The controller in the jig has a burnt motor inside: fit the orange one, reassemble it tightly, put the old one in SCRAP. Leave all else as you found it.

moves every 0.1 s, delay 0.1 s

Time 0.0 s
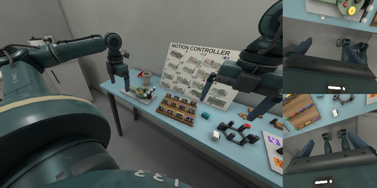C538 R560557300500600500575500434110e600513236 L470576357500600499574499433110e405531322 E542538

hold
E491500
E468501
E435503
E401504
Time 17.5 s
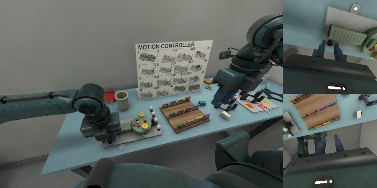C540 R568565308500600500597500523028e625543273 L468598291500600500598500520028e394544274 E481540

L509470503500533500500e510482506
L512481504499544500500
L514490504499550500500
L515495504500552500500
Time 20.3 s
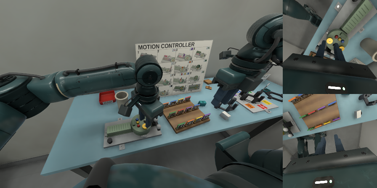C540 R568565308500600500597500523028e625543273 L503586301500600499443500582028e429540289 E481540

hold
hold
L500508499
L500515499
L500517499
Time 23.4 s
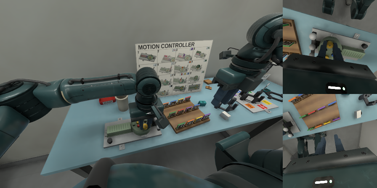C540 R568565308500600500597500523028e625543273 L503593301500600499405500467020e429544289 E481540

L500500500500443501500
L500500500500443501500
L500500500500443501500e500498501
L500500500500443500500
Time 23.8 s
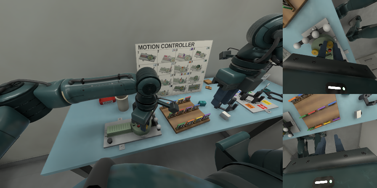C540 R568565308500600500597500523028e625543273 L503593301500600499459499409020e429544289 E481540

L500500500501443501500
L499500500501443501500
L500500500501443500500e500499501
L500500500501444500500
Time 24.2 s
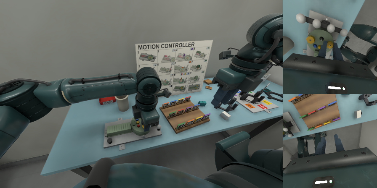C540 R568565308500600500597500523028e625543273 L503593301499600499538500407020e429544289 E481540

L500500500501443500500
L500500500500443500500e499497499
L500500500500443500500
L500500500501443501500
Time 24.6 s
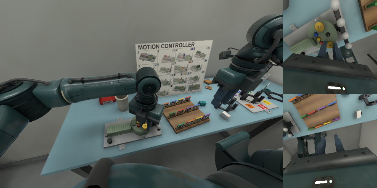C540 R568565308500600500597500523028e625543273 L503593301500600499593500464020e429543289 E481540

L500500500501443501500
L500500500500444500500
L500500500500443500500
L500500500500443500500e501497500
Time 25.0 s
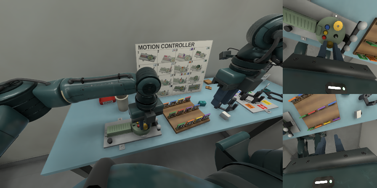C540 R568565308500600500597500523028e625543273 L503593301500600499591501542020e429543289 E481540

L500500500500443500500
L501500500501444500500
L501501500501447501500
L501501500500466500500
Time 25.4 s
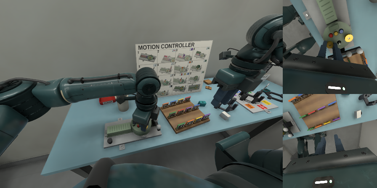C540 R568565308501600500597500523028e625543273 L503593301500600499532501595020e429543289 E481540

L501501500500486500500
hold
hold
L501501500500503500510
L501501500500510500508
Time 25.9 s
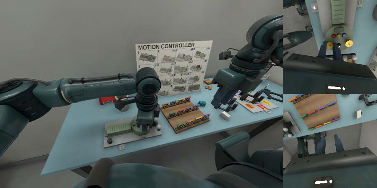C540 R568565308501600500597500523028e625543273 L503593301499600499511501599020e429543289 E481540

L500500500500528500500
L500500500500546500500e500498500
L500500500500557500500
L500500500500559500500
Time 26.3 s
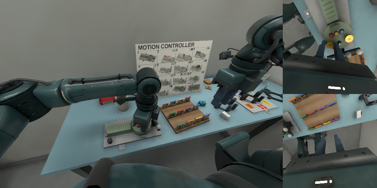C540 R568566308500600500597500523028e625543273 L503593301500600500546501589028e429543289 E481540

L500500500499559500500
L500500500499559500500
L500500500499559500500
L500500500500559500500e500499501
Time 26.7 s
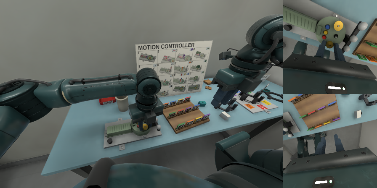C540 R568566308500600500597500523028e625543273 L503594301500600499597501525028e429544289 E481540

L500500500500558500500
L500500500500558500500
L500500500499559500500
L500500500499559500500e500499501
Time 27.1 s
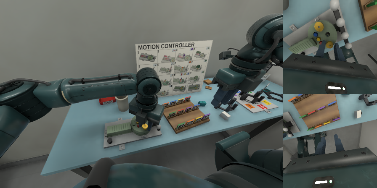C540 R568565308500600500597500523028e625543273 L503593301500600500583500445028e429544289 E481540

L500500500500558500500
L500500500500558500500
L500500500500559500500
L500500501499559500500
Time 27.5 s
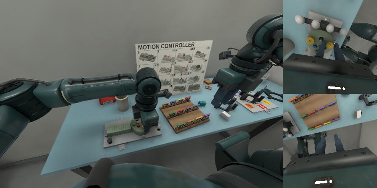C540 R568565308500600500597500523028e625543273 L503593301499600500515500401028e429544289 E481540

L500500500499559500500e500498501
L500500500500558500500
L500500500500559500500
L500500500500559500500
